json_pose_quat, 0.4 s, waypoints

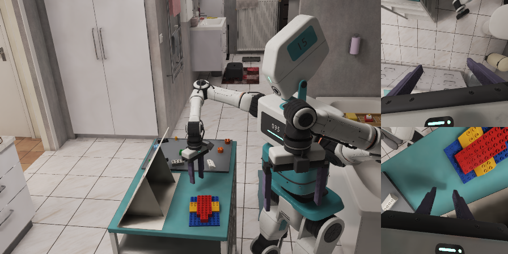R 384 -259 67, 0 0 -100, 94 33 0, 47. L 420 420 400, 0 0 -100, -94 34 0, 128. Base. Camera 971 1015 1016, -37 -82 -44, -90 43 -6
{"right": {"position": [0.384, -0.259, 0.067], "rotation": [0.000, 0.577, 0.817, 0.002], "gripper": 0.047}, "left": {"position": [0.420, 0.420, 0.400], "rotation": [0.000, 0.575, -0.818, -0.001], "gripper": 0.128}, "base": [0.000, 0.000, 0.000]}

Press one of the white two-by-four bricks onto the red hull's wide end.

{"right": {"position": [0.364, -0.356, 0.068], "rotation": [0.001, 0.392, 0.920, -0.002]}, "left": {"position": [0.420, 0.421, 0.399], "rotation": [-0.001, 0.575, -0.818, -0.001]}}
